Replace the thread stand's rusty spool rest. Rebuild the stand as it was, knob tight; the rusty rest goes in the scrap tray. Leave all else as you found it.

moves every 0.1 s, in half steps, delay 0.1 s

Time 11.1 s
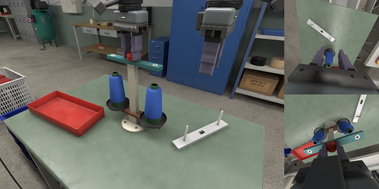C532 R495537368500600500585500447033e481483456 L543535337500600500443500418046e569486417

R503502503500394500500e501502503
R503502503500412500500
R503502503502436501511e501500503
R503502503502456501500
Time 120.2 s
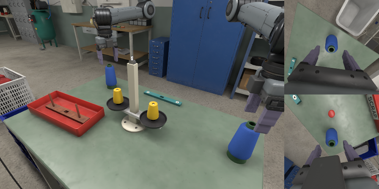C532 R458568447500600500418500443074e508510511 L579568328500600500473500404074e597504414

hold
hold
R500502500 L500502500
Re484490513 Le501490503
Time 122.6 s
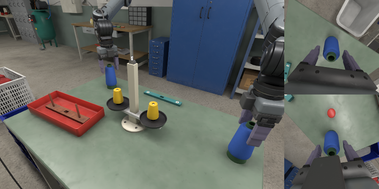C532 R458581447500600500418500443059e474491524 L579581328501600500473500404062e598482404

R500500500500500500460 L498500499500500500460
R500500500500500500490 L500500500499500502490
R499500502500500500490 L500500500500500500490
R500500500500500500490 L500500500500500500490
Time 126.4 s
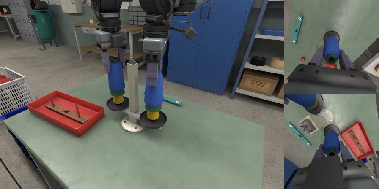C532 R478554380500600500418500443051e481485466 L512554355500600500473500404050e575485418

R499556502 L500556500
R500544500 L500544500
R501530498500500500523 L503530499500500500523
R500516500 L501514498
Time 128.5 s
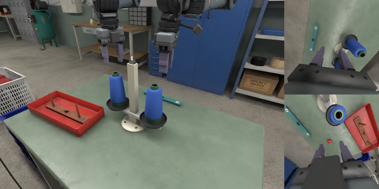C532 R472554407500600500418500443052e488494494 L527554386500600500454500411045e595495446

R486568561 L534564576500514500500
R488580547 L529578561500512500500e558498512
R490586535 L524590548502510501500e542496497
R493590527 L516598536502508501500e523498481
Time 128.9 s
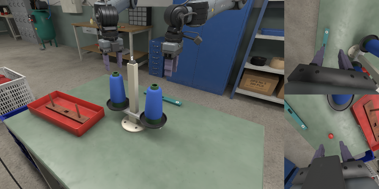C532 R469570420500600501418500443052e478494504 L534569402501600500445500416045e608494449

R497592518 L512600524e507498473
R498586510 L509598514500502500500e490500470
R498578506 L505592509e478500474
R497558503 L500570504499502502500
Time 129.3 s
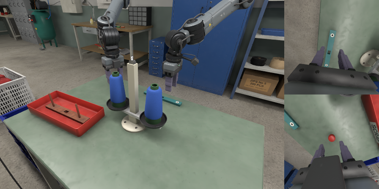C532 R468590424500600501418501443052e471493500 L537592407501600500443501418045e606494443

R497538501 L499544502
R500518500 L500522500
hold
hold
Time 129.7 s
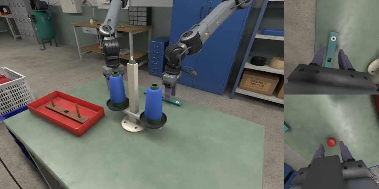C532 R468598424500600500418500443052e471493498 L537600407500600500442500419045e603494441

R500500500
R500502500 L502500501
R501508498 L502506501
R501516498 L501512503
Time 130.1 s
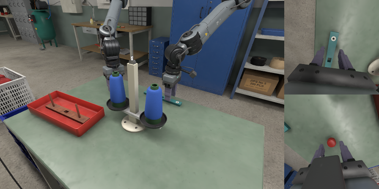C532 R468598424500600500418500443052e471492497 L537601407500600500442500419045e603494441

R502524501 L499516502
R502528501500500500460 L500518500500498500460
R501526498500500500460 L500518500500498500460
R501518498500500500460 L498514499500500500460
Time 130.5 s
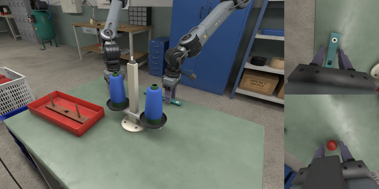C532 R468604424500600501418501443052e471492493 L537605408500600500443500418045e601494440

R500510500
R499504502500500500460 L500502500500500500461
R499500502500500500490
R499500502500500500490
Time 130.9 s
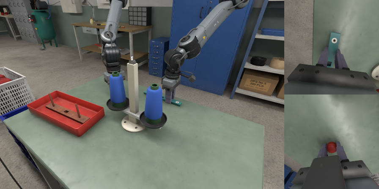C532 R468605424500600501418501443032e471492492 L537605407500600500443500418025e600494439

R500500500500500500490
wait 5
R500492500 L500486500
R500480500 L500468500
R499464502 L500444500
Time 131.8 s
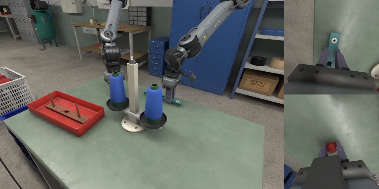C532 R468603424500600501418500443032e471492493 L537602407500600500442500418025e603494440

R500450500 L498422499
R501438498 L498410499
R501428498 L495404496
R499424497 L495402491
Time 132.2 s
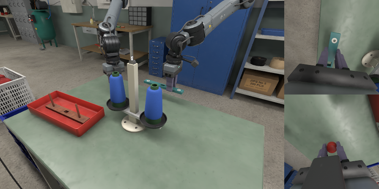C532 R468589424500600500418500443032e472493502 L536583407500600500442500418025e610494446

R499426497 L493402491
R498426495500500500500 L490402487
R498424493500498500500 L487404484
R497424490 L485406479
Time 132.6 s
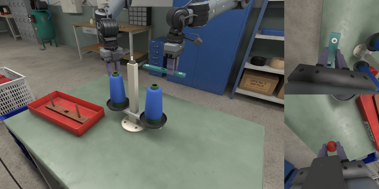C532 R467572423500600500418500443032e478494506 L535561405500600500443500418025e608494454

R496426488 L481406473
R493426484500498500500 L475410466
R494426483502496501500 L469416458e442500488
R492430477502496501500 L464426449e439498469
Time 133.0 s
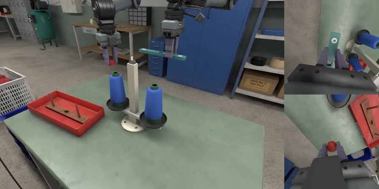C532 R466556420500600500419500441032e491495501 L529541397500600500442500418025e596495456

R490432470500494500500 L459436441
R485436462500494500500 L450452431
R481446451500492500500 L446470425
R476464441500490500500 L443484421
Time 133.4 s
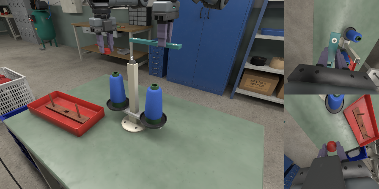C532 R463542412500600500422500437032e497493489 L519530382500600500443500418025e581493444

R474482436502488501500 L443494421
R475494438502490501500 L446502425
R479500449500492500500 L452506431
R486504464498494499500 L466510450
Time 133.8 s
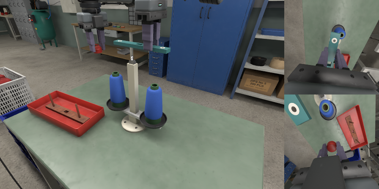C532 R458540399500600501427501432032e489490477 L507530366500600500443501418025e571486427

R492504477498496499500 L480512470
R497504490 L492510488
R499502497
L500500500500502500500
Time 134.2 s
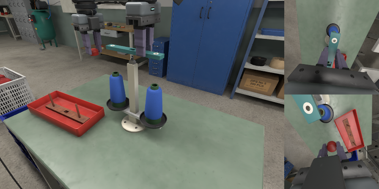C532 R456540396500600500428501430032e486489475 L504532362500600500443500418025e569484423

hold
L500500500
L500510500
L498520499
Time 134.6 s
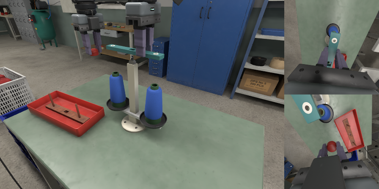C532 R456540396500600500428501430032e486489475 L504533362500600500442500419025e569484423

L498524499
L498526499
L500526500
L500524500500500500521
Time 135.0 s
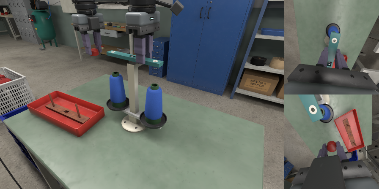C532 R456540396500600500428501430032e486489475 L504539361500600500442500419025e570484421

L500514500
L500504500
hold
hold
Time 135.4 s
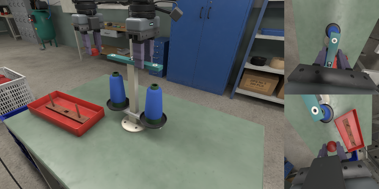C532 R456540396500600500428501430032e486489475 L504541361500600500442500419046e570484421

hold
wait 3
R501500498e498504510
Re498506516
hold
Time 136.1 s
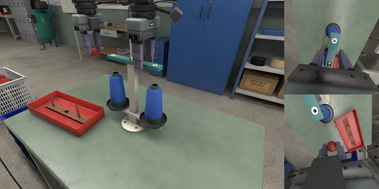C532 R456540395501600501428501430032e486490476 L504541361500600500442500419046e570484421

Re497504514
hold
hold
hold
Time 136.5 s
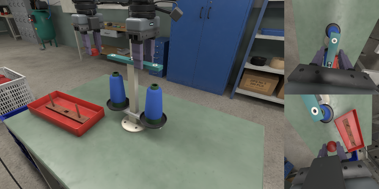C532 R456540396500600500428501430032e485491478 L504541361500600500442500419046e570484421

R509492495502490507500 L500484500
R519486486504478512500 L505470498
R531478476509466521500 L530470480
R542470465512454529500 L560478462
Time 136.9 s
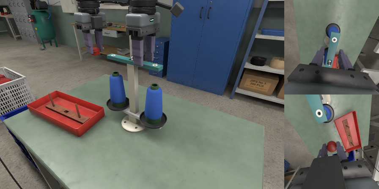C532 R459538394493600502437498422032e482490477 L505536361500600500442500419046e571485422

R551466458515444534500 L580488450
R554468455517440533500 L585494448
R560472453516440519500 L586498446
R567476451513440501500 L586500446
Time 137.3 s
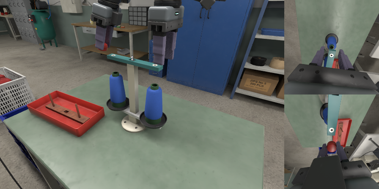C532 R471531384467594505477497403032e478485466 L523534350500600500442500419046e576486421

R573484452509440482500 L583502449
R575492452509440467500 L574502454
R570500455508444464500 L555502464
R563504460504450469500 L535504477
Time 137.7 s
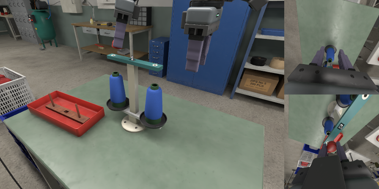C532 R487528373482598500523504403032e488480457 L540534339500600500442500419046e580486417

R543510474503464477500 L517504490
R525516486501478486500
R511512494
R503504499
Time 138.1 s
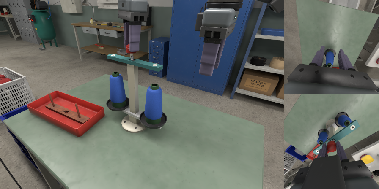C532 R495531368497600499546501411032e490477452 L543535337500600500442500419046e581486416

hold
hold
R500508500
R500516500
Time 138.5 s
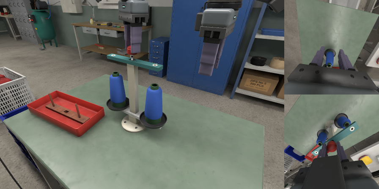C532 R495532368497600499546500411032e489477453 L543535337500600500442500419046e581486416

R497520501
R497518501
R499518502
hold
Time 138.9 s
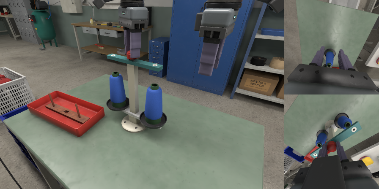C532 R495535368497600499546500411032e487477453 L543535337500600500442500419046e581486416

R501504503
hold
hold
Re494494493
Re488486482
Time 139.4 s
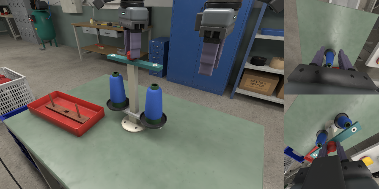C532 R495535368497600499546500411032e487476452 L543535337500600500442500419046e581486416

R502504501e483482478
Re479478477
Re475474475
Re472474474
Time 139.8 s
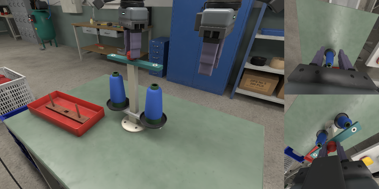C532 R495535368497600499546500411032e483472447 L543535337500600500442500419046e581486416

Re471472476
Re470472477
R502504501500502500500e473474481
R501504503500522500500e488488491
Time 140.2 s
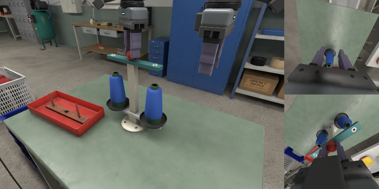C532 R495535368497600499545500411032e477465441 L543535337500600500442500419046e581486416

R501504503500548500500
R501504503500572500500e521518513
R501504503500590500500
R503504503500598500500
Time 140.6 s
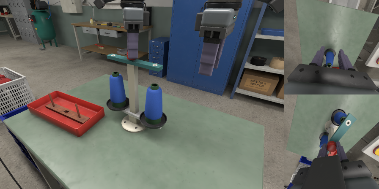C532 R495535368497600500496500400032e481468443 L543535337500600500442500419046e581486416

R503504503500600500500
R502504505500602500500
R502504505500602500500 L502500501
R504504506500600500500
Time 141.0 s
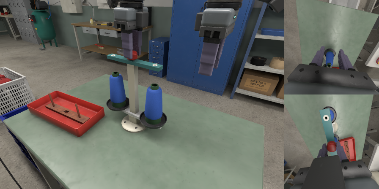C532 R495535368498600502428500431032e486473447 L543535337500600500442500419046e581486416

R504504506500600500500
R504504506500600500500
R504504506500600500500
R506504507500600500500
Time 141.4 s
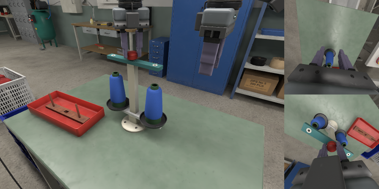C532 R495535368500600503400500500032e489477452 L543535337500600500442500419046e581486416

R506504507500602500500e508510512
R506504507501600498500e503502503
R508504507501600498500e504502501
R509504506501600498500e503502503
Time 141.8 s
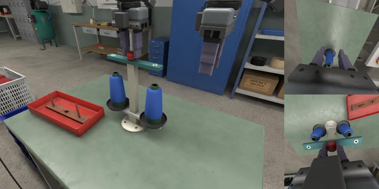C532 R495535368502600502428500569032e490478454 L543535336500600500442500419046e581486416

R509504506501600498500e504504506
R509504506501600498500e503506508
R509504504501598498500e504508510
R509504504501582498500e503506508
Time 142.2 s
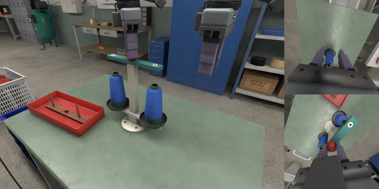C532 R495535368503600500495500600032e490479455 L543535337500600500442500419046e581486416

R509504504501562498512e503506508
R509504504501542498500e503504508
R509504504499528497500e502504505
R509504504499514497500e503504503
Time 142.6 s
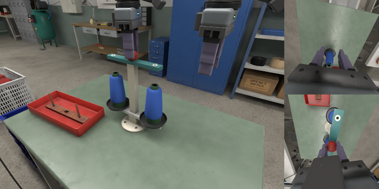C532 R495535368503600499530500595032e490479456 L543535337500600500442500419046e581486416

R509504504501504498500e504502501
R504502501
hold
hold
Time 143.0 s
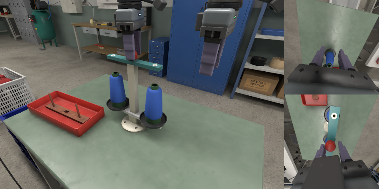C532 R496536368503600499531500595044e490480456 L543535337500600500442500419046e581486416

hold
R500500500500458500500
R500500500500416500500
R500500500500402500500
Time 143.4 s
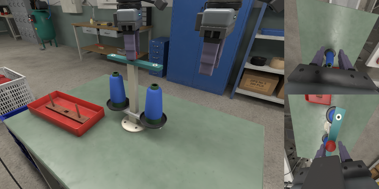C532 R496536368503600500500500600044e490478454 L543535337500600500442500419046e581486416

R500500500500402500500
R500500500500402500500e480474468
R500500500500402500500
R497500501500402500500
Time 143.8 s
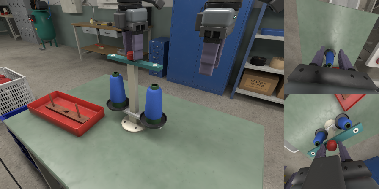C532 R496536368502600502431500572044e486473448 L543535337500600500442500419046e581486416

R499502502501402498500
R497500501503402499500e491484486
R498500499502402501500e501496496
R502502501500402500500e501498498
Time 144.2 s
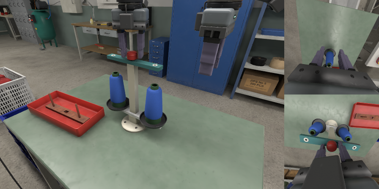C532 R495536369500600504400500504044e483470444 L543535337500600500442500419046e581486416

R500500500500402500500e500500500
R498500499500402500500e499500502
R500500500500400500500e499502502
R500500500500402500500e499504504
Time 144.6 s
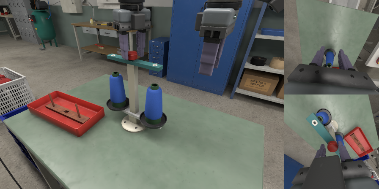C532 R495536369498600503425500434044e483470444 L543535337500600500442500419046e581486416

R500502500500402500500e499504504
R501502498500400500500e498506506
R498500499500402500500e498504506
R498500499500406500500e496504505
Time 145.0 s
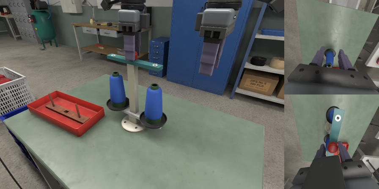C532 R495536368497600500491500400044e482471445 L543535337500600500442500419046e581486416

R500502500500414500500e493500502
R501500498500446500500
R501498498e484482485
Re480478481
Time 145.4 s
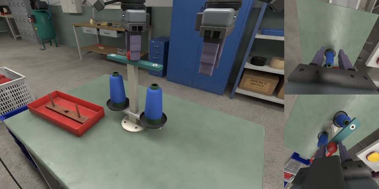C532 R495536368497600499532500405044e480469444 L543535337500600500442500419046e581486416

R498500499500500500460e481478482
R498500499500486500460e485482488
R500500500500472500460
R500500500500480500500
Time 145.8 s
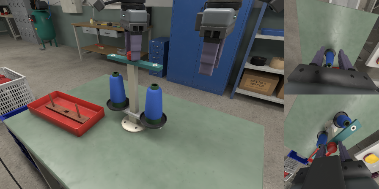C532 R495536368497600498542500409044e477465442 L543535337500600500442500419046e581486416

R499500502501498498500
R500500500500518500464
R500500500500538500500
R499500502500564500500e520516510
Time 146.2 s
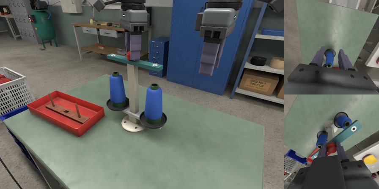C532 R495536368497600499531500405033e477466442 L543535337500600500442500419046e581486416

R499500502500586500500
R501500503500596500500
R500500504500600500500
R500500504500600500500
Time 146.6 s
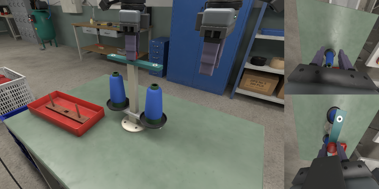C532 R495536368497600501462500408033e483470445 L543535337500600500442500419046e581486416

R500500506500600500500
R502500507500600500500
R502500507500600500500
R503500508500600500500
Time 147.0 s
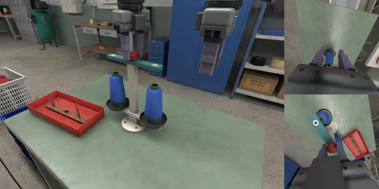C532 R495536367499600503408500460033e487475450 L543535336500600500442500419046e581486416

R503500508500598500500
R505500509503598499500
R505500509503600499500
R507500509503600499500e509508510
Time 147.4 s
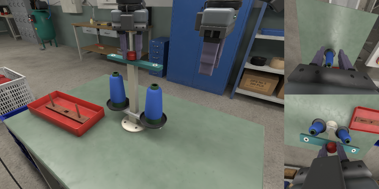C532 R495536367501600502406500534033e490479455 L543535337500600500442500419046e581486416

R507500509501600498500e504502500
R508500507501600498500e504500501
R510500508501598498500e505502504
R510500506501598498500e506504507
